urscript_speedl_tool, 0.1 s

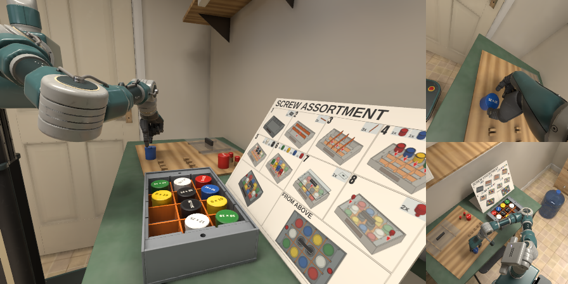R -248 203 780, -1 100 -2, -7 2 100, 29, tips 15 16 125, 15 78 126, 7 43 74, -10 40 66, -21 39 60. Base. Camera 1162, 1 25 97, 100 -3 0

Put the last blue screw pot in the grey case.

speedl(in_tool([-0.025, -0.002, 0.054, 0.00, 0.00, 0.00]), a=5)
rq_move(173)
set_thumb([-0.007, -0.018, 0.005])
set_index([0.000, 0.023, 0.000])
set_middle([0.000, 0.000, 0.000])
set_ring([0.000, 0.000, 0.000])
set_little([0.000, 0.000, 0.000])
set_base([0.000, 0.000, 0.00])
